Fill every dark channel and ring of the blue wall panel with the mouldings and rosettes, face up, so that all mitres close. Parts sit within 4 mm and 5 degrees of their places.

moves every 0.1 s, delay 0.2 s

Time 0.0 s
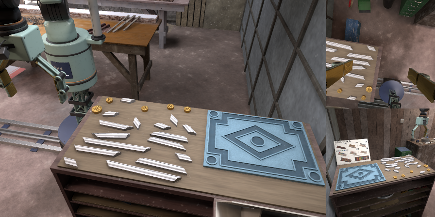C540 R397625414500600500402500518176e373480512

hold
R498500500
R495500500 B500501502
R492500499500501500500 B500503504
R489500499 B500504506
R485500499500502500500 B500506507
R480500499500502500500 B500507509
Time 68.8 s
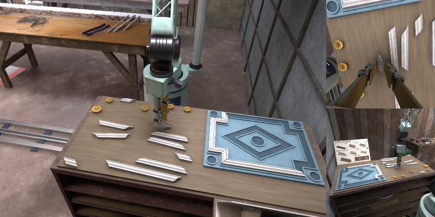C540 R502681449500600500451500413033e508501519

R500505500
R500510500
R500513499
R500512500
R500509500
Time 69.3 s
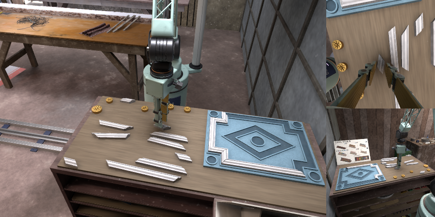C540 R502683449500600500451500413033e507502516

R500506501
hold
hold
hold
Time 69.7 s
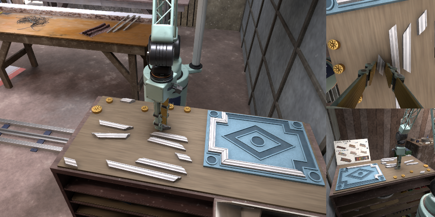C540 R502686449500600500451500413033e507503514

R499500499500500500482
hold
R500500500
hold
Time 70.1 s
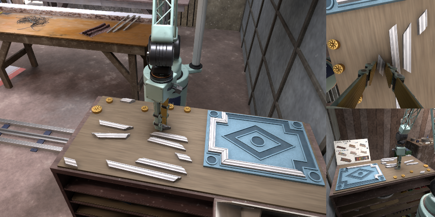C540 R502687449500600500451500413033e507503514

hold
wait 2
R500496500
R501490500
R503480500
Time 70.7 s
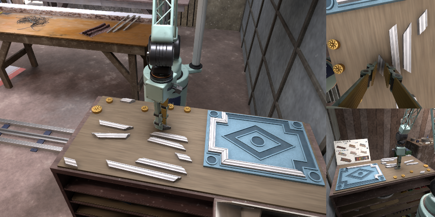C540 R502687449500600500451500413024e507503514

R507474497500502500500
R521472491501506500500
R536475484501510500500
R548484480501512500500
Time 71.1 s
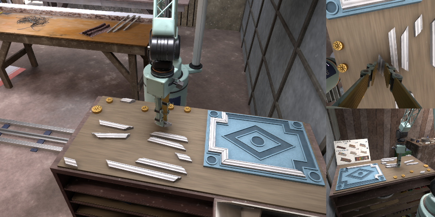C540 R503679449500600499450499414024e508501520

R552492477500513499500
R554499476499514498500
R554501477499515497500
R555501477499515497500
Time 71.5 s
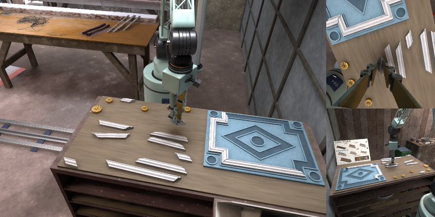C540 R520672441498600500436499423024e516501521

R555501476500514497500
R555501476500514497500
R554501476499515498500
R554501477499515498500
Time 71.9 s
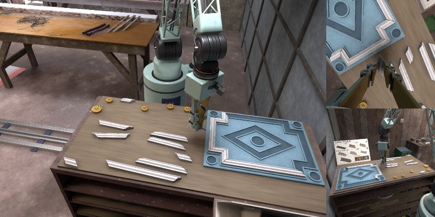C540 R542672431498600501422499438024e526504513

R555501477499514498500
R555502477499514498500
R555501477499514498500
R555501476499515498500
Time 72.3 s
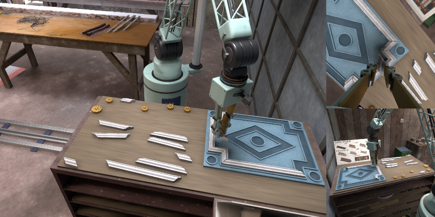C540 R567672420498600501409499458024e539511503

R554501476499515498500
R554502476499514498500
R554502477499514498500
R555501477498514498500
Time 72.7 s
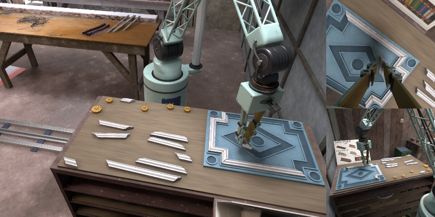C540 R586672411498600501403498475024e548516497

R555502476498515498500
R554502477499515498500
R554502476499514498500
R551504478499513498500
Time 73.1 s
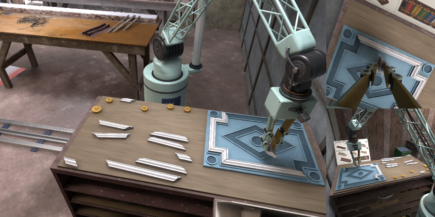C540 R611672401498600501400498499024e563528487

R547507480498512498500
R534514485498509498500
R522517491499506498500
R510515495
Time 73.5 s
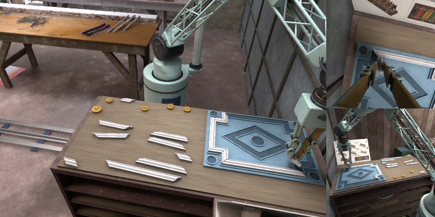C540 R630673392499600501401498517024e574538480

R503509498
hold
hold
hold
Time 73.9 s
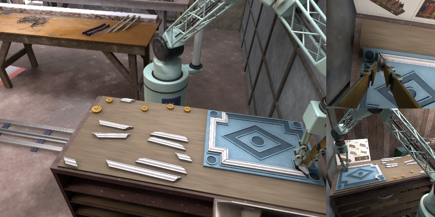C540 R634678390500600500402500520024e576540478

hold
R500503500
R501505500
R501506500
R500506500
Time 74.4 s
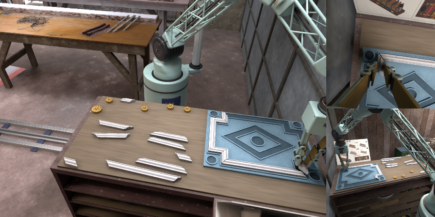C540 R634679390500600500402500520024e576540478

R499506500
R499506499
R499506499
R499506499
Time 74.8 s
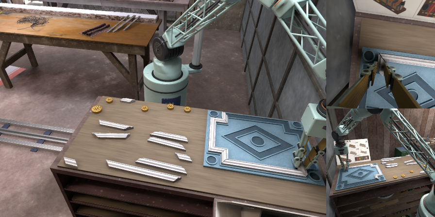C540 R634681390500600500402500520024e576541477

R500506500
R500504500
hold
R500501500
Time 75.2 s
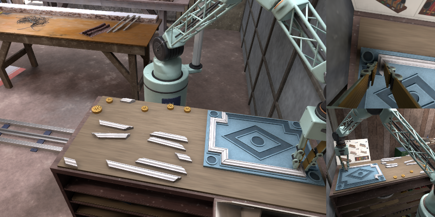C540 R634683390500600500402500520024e577542476

hold
R500501500499500501510
hold
R500501501500500500500
hold
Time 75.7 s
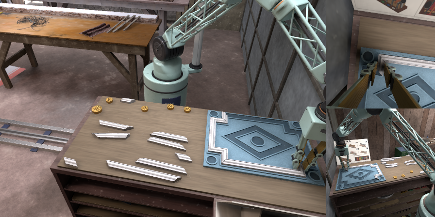C540 R634684390500600500402500520024e577542476

hold
R500501500
hold
R500498500
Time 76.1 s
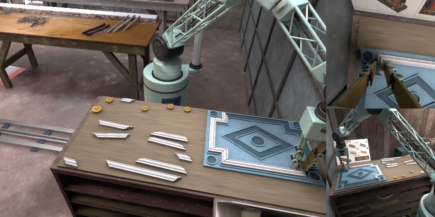C540 R634684390500600500402500520034e577542476

R500493500
R497484499
R493476499500499500500
R480475500501496500500
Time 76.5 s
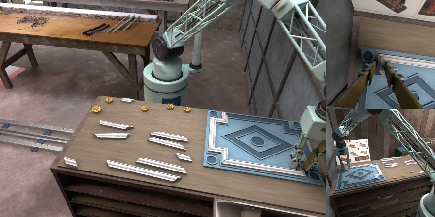C540 R634682390500600500402500520034e577542477

R463479501501492500500
R449487501500490500500
R443493501500489500500
R441498502501489500500
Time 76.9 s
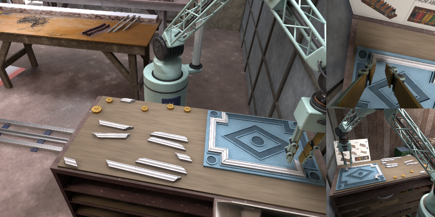C540 R623673390500600500401500512034e571536480

R441500501501489501500
R441500501500489501500
R442499502500489502500
R440500501501489502500
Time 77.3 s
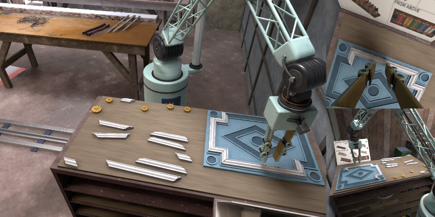C540 R599672391502600500400502497034e556528483

R441500501501489502500
R442500501500489502500
R442499501500489502500
R441500501500489502500
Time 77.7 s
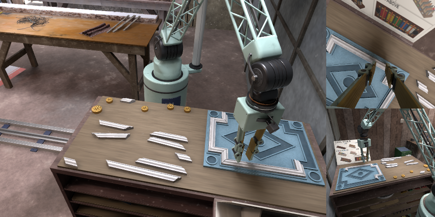C540 R575672392502600500402502480034e544523485

R441501500501488502500
R442499502500488502500
R442500501500489502500
R441500501500489502500
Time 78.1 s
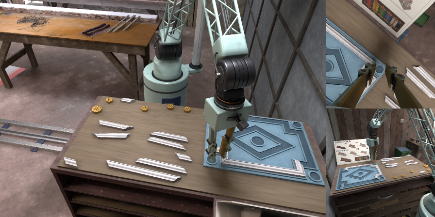C540 R547672393502600500407502462034e528518487

R441500501500489502500
R442500501500489502500
R442499501500489502500
R442500500500489502500
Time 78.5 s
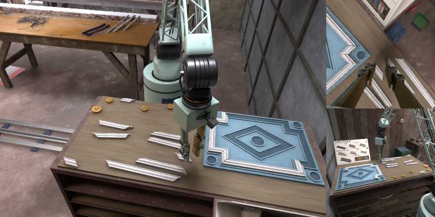C540 R526672394502600500414501449034e520517488

R441500501500489502500
R441501500500489502500
R441500501500489502500
R441500501500489502500
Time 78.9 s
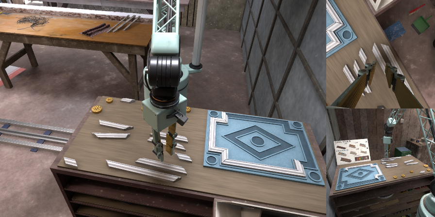C540 R502672394502600500423501436034e508516489

R441500501500489502500
R442500500500489502500
R441500500500489502500
R441500501500489502500
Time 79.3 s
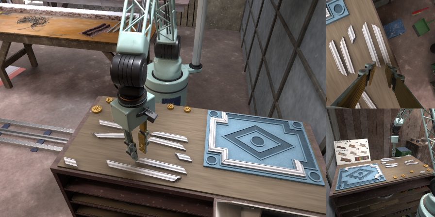C540 R478672395502600500434501424034e496517489

R441501500500489502500
R441501500500489502500
R441500500500489502500
R441500501500489502500
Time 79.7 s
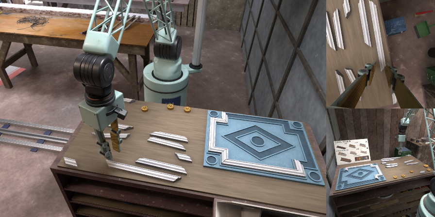C540 R451672396502600500449501414034e481520488

R441500501500489502500
R444504501500490502500
R448508500499490502500
R461516500499493502500
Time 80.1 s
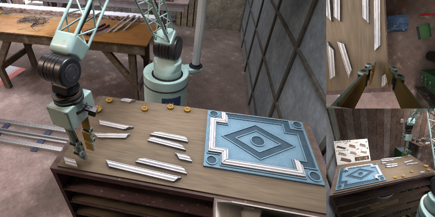C540 R429672397502600501462501407034e472523487

R476521500500496502500
R489518499500498502500
R497512498
R500505500
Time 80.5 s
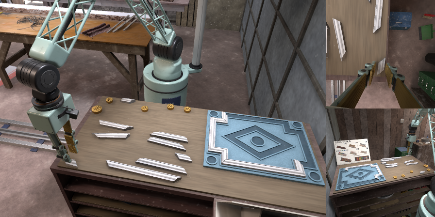C540 R415679398502600501471501404034e462529484

hold
hold
R501499499
hold
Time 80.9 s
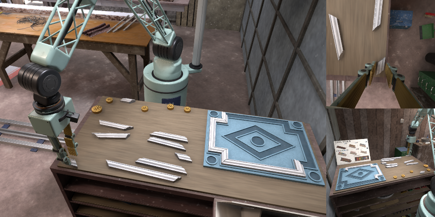C540 R415681397501600500471501404034e461530483

hold
R500505499
R500511499
R500514499
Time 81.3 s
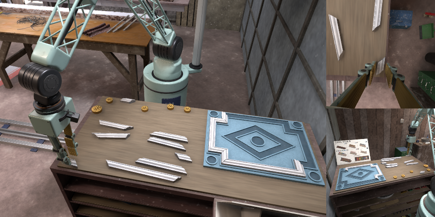C540 R415681397500600500471500404034e461530483

R501512500
R501508500
R500505500
R500502500
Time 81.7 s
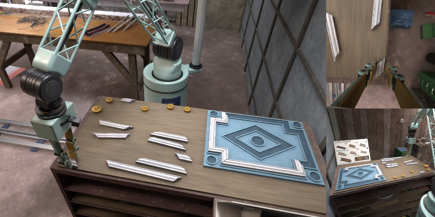C540 R415686397501600501471501404034e460532481

R500501500
hold
hold
R500500500500500501481
hold
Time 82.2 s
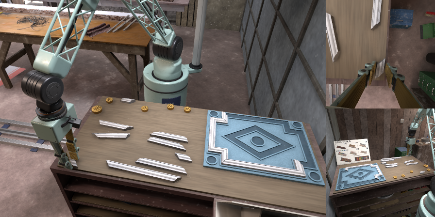C540 R415687397500600500471500404034e460532480

R500500500500500500500
hold
hold
hold
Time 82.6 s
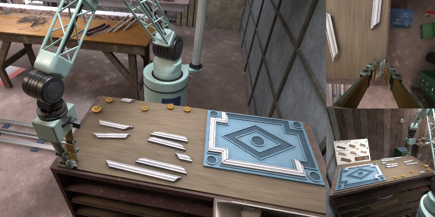C540 R415687397500600500471500404024e460532480

R500498500
R500494500
R502485500
R504476500
R515471500
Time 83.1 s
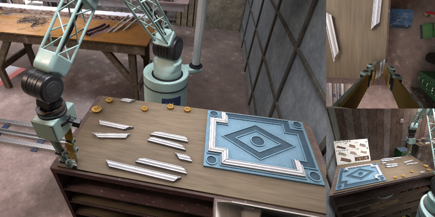C540 R415685397500600500471500404024e461532481

R531473500
R546479500501499500500
R554488500
R557495500
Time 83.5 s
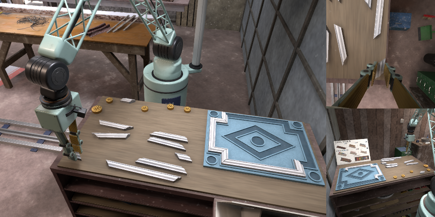C540 R424674397500600500471500404024e466526485

R558499499
R558500500500499498500
R558501500
R558500500
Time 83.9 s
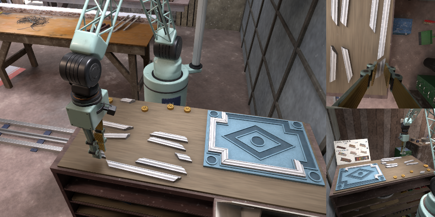C540 R447672396498600500472500404024e479521488

R558500500501499498500
R558501500
R558500500
R558500500500499498500
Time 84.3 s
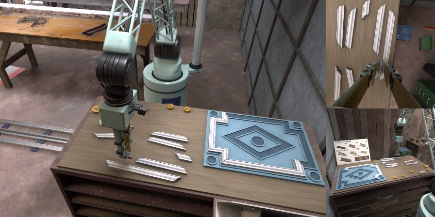C540 R471672396499600500473500404024e491518489

R558500499
R558501499
R558501499
R558500500500499498500
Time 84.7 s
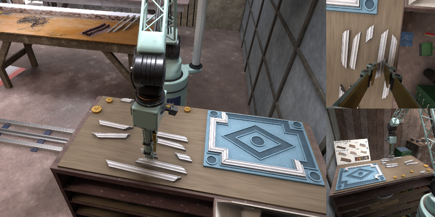C540 R495672396498600500474500403024e503516489

R558500500
R558501500500499498500
R558501499
R558501499500499498500
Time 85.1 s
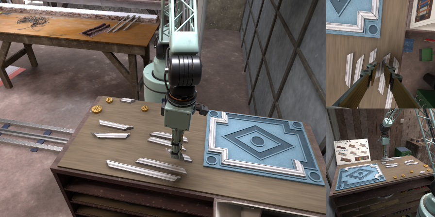C540 R522672396499600500475500403024e517516489

R558501499
R558501499500499498500
R558500499
R559500500500499498500
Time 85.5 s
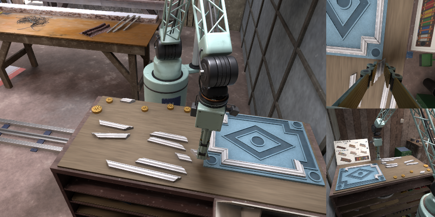C540 R543672395499600500476500403024e526517489

R559501499
R558501499
R558501499500499498500
R558500500
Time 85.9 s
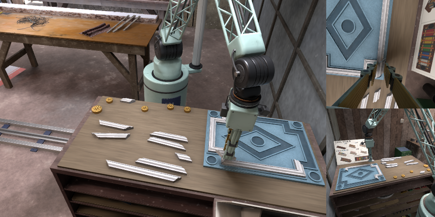C540 R567672395499600500477500403024e538519488

R558501499
R558501499
R558500499500499498500
R558500499
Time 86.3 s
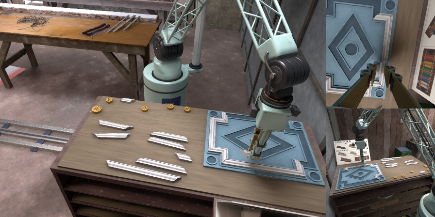C540 R594672395499600500477500403024e553525485

R559501499
R559501499499499498500
R558501499
R556502500
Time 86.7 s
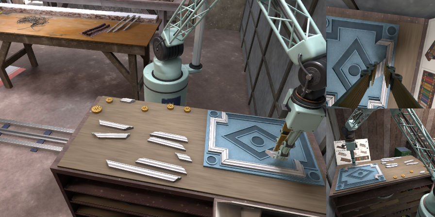C540 R615672394499600501478500402024e563529484

R553505499500499499500
R543510499
R529515499
R515515500
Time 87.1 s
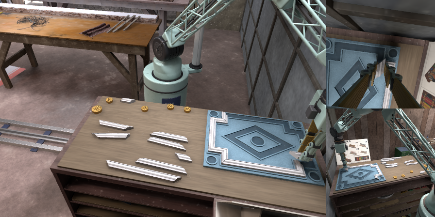C540 R637673394499600501480500402024e576537482

R505510500
R500505500
hold
hold
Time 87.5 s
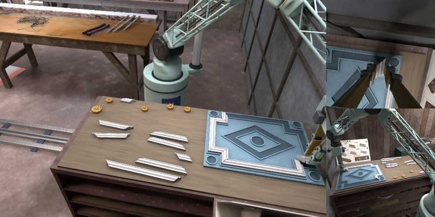C540 R643678394500600500480500402024e581542480

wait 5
R499502499
R499504499
R500506500
R500506500
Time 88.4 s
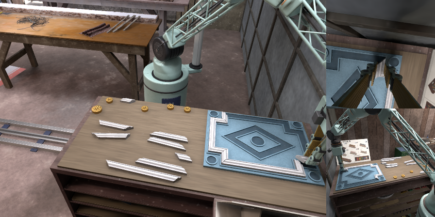C540 R643679394500600500480500402024e581542479

R500506500
R499505499
R499505499
R499505500
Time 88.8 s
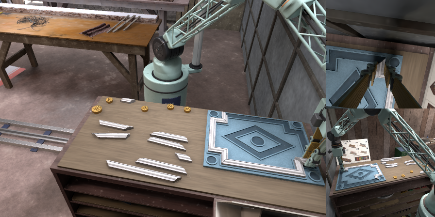C540 R643681394500600500480500402024e581543479

R500506500
R500505500
hold
hold
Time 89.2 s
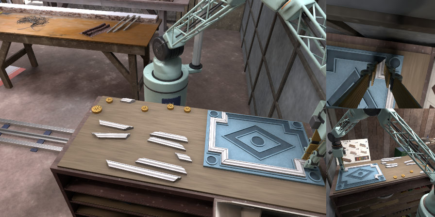C540 R643683394500600500480500402024e582544478

R500501500500500499510
hold
hold
hold
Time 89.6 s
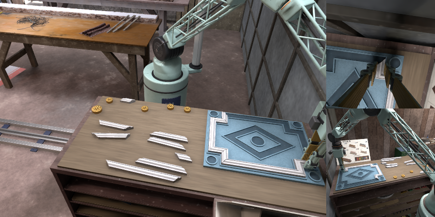C540 R642684394501600500480501402034e581544478

R500499499
R500495500500500501500
R498488500
R495479500
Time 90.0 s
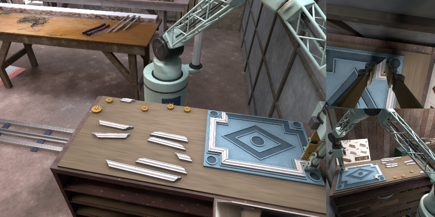C540 R642684393501600500480500402034e581544478

R485475500
R469477500
R455484499500501500500
R447491499
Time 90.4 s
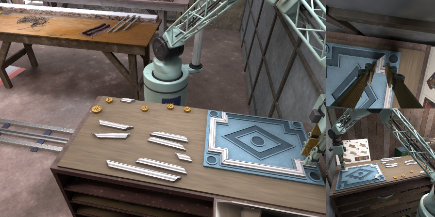C540 R636674394500600500480500402034e576538481

R445497500501501500500
R443500500
R443500499501501501500
R444500499
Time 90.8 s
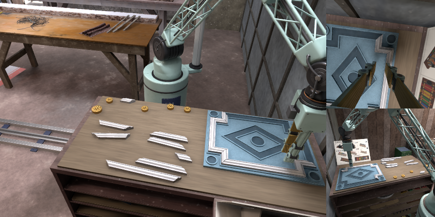C540 R617672394501600500479500402034e566531483

R443500499500501502500
R443500500500501502500
R444499500
R444500499501501502500
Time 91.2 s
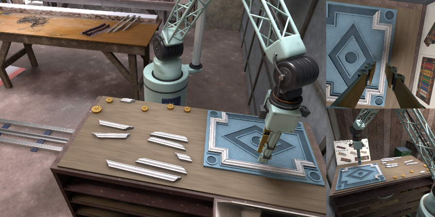C540 R593672393501600500477500403034e553525485

R444500499
R444500499500501502500
R444500499
R443499499500501502500
